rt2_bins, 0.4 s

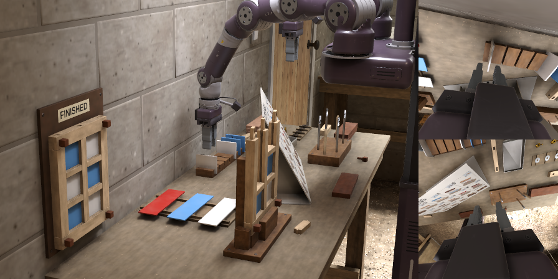R 328 -269 371, 0 0 -100, -1 -100 0, 34. L 521 1 111, 0 0 -100, -1 -100 0, 27. Base. Camera -234 1910 710, 35 -89 -27, -93 -37 1

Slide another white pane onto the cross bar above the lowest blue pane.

0 128 128 128 128 128 128 162 129 125 112 128 128 128 182 128 128 128
